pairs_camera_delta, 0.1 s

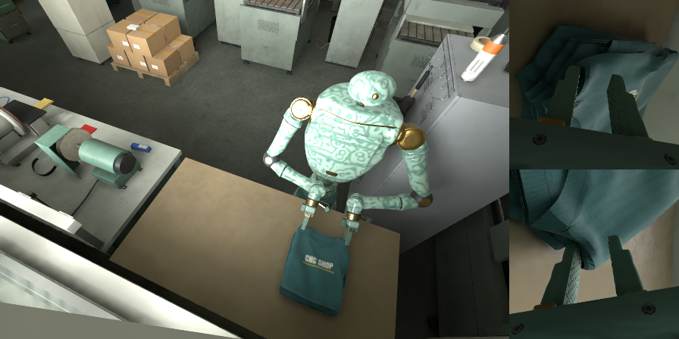R 259 301 1255, -31 95 10, -23 3 -97, 28. L 468 368 1212, -20 98 9, -17 5 -98, 28. Base. Camera 1283, 2 -58 -81

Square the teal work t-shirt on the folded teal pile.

R: position x=+3 y=-7 z=+3 rotation rx=+0.0 ry=+0.0 rz=+0.1 | L: position x=+3 y=-7 z=+3 rotation rx=-0.1 ry=-0.1 rz=-0.1 | base forward=+0 left=+0 turn_left=+0.0
